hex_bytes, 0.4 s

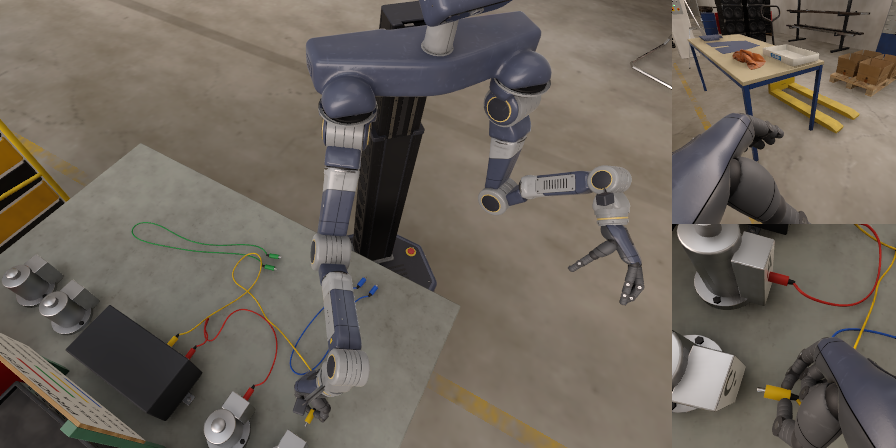R -42 981 145, 8 85 -51, -70 42 58, 2, tips 14 34 106, 18 57 108, 6 45 63, -10 44 55, -22 42 51. L 609 801 393, -41 77 -48, -63 14 76, 96, tips 15 12 123, 21 -106 124, 4 -106 125, -13 -107 122, -28 -104 102. Base. Camera 1838, 1 82 57, 100 -1 0

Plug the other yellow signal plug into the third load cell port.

8F07E58837EB7EF811FF07FE8107F18007E57F28008008008008008008008008008008047FC800800800000800800800800800800800800800800800800800800800800800800
